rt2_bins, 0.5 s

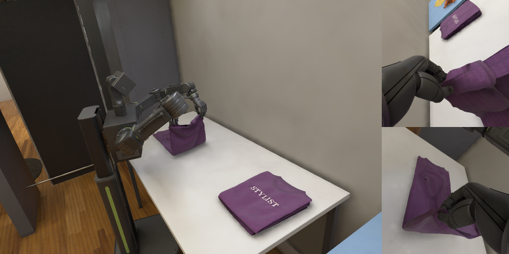R 321 84 232, 0 -1 -100, 23 97 -1, 0, tips 14 37 103, 18 50 105, 4 49 104, -11 45 102, -23 46 92. L 526 142 233, 0 0 -100, -48 88 0, 2, tips 14 -35 103, 18 -50 106, 3 -49 105, -11 -44 102, -23 -45 92. Base. Camera 192 -1273 804, 17 90 -41, 96 -23 -12

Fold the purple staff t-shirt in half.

0 128 128 128 128 128 128 255 128 128 128 128 128 128 128 128 128 128 128 128 128 128 128 128 128 128 128 128 128 255 128 128 128 128 128 128 128 128 128 128 128 128 128 128 128 112 188 128
